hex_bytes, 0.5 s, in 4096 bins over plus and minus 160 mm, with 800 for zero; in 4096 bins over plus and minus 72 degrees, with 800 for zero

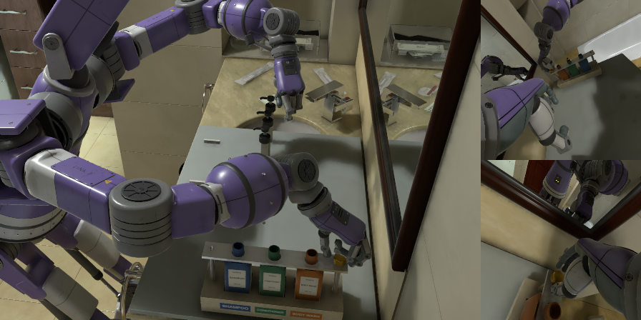R 198 740 665, 0 100 -1, 94 0 -33, 33, tips 14 22 125, 24 70 125, 6 71 125, -10 41 61. L 104 644 1043, 0 100 0, -20 -1 98, 32, tips 16 -15 109, 16 -79 109, 6 -44 74, -10 -40 66. Base. Camera 921, 0 60 80, 100 0 0

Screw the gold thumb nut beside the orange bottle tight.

8027FD7FE8008052E0A4080080080080080080080080080080180681B800800800800800800AA3800800800800800800800800800800800800800800800
